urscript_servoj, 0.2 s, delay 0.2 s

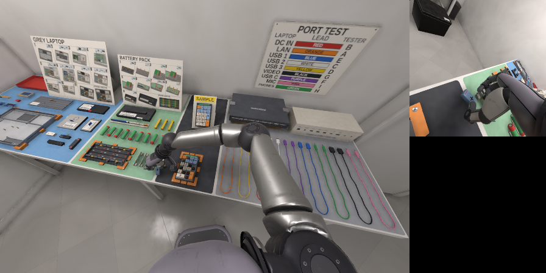R joints 86 12 72 87 -77 -36 -26, 424 170 24, 0 0 -100, -4 100 0, 15, tips 14 20 91, 14 59 92, 5 36 62, -8 34 56. Torso joints 752. Base. Head -8 52. Camera 126 -10 618, 61 -9 -79, -14 -99 0
servoj([1.4986, 0.2025, 1.2609, 1.5179, -1.3470, -0.6360, -0.4466])
rq_move(208)
set_thumb([0.014, 0.020, 0.091])
set_index([0.014, 0.059, 0.092])
set_middle([0.005, 0.036, 0.062])
set_ring([-0.008, 0.034, 0.056])
set_torso([0.752])
set_base([0.000, 0.000, 0.0000])
set_head([-0.1397, 0.9088])

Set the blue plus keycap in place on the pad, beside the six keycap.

servoj([1.4727, 0.1724, 1.2523, 1.4728, -1.3422, -0.6278, -0.4823])
set_thumb([0.014, 0.021, 0.091])
set_middle([0.005, 0.036, 0.063])
set_torso([0.751])
set_base([0.000, 0.000, 0.0003])
